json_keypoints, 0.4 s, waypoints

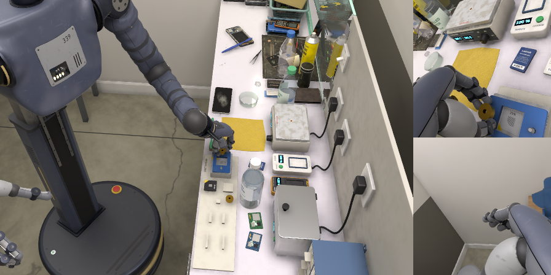R 460 -372 500, 76 36 -54, 45 -89 3, 96, tips 15 -12 123, 21 106 124, 4 106 125, -13 107 122, -28 104 102. L 442 272 59, 0 0 -100, -25 -97 0, 19, tips 15 -29 125, 24 -63 126, 6 -64 126, -10 -40 66, -22 -39 60. Base. Camera 896 -499 1097, -38 56 -74, 83 56 1
{"right": {"points": [368.5, -415.2, 564.3, 433.7, -319.9, 497.7, 485.8, -423.4, 501.6], "thumb": [14.9, -12.0, 123.1], "index": [21.1, 105.6, 124.2], "middle": [3.9, 106.3, 125.3], "ring": [-12.5, 106.7, 121.6], "little": [-28.1, 104.4, 102.2]}, "left": {"points": [442.3, 272.4, 178.5, 437.3, 253.1, 58.6, 446.9, 291.2, 58.5], "thumb": [15.4, -29.1, 124.8], "index": [24.2, -63.2, 126.2], "middle": [6.4, -63.7, 125.6], "ring": [-9.8, -40.2, 65.6], "little": [-21.5, -38.8, 59.5]}, "base": [0.0, 0.0, 0.000]}

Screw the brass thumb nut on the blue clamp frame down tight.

{"right": {"points": [368.5, -415.4, 564.2, 433.7, -320.1, 497.7, 485.8, -423.7, 501.5]}, "left": {"points": [441.8, 273.2, 177.7, 433.3, 265.3, 57.7, 450.3, 279.7, 57.7], "thumb": [16.3, -43.1, 119.8], "index": [23.2, -55.2, 123.1], "middle": [6.4, -57.7, 122.6], "ring": [-9.8, -40.2, 61.4], "little": [-20.4, -39.9, 55.3]}, "base": [0.0, 0.1, 0.000]}
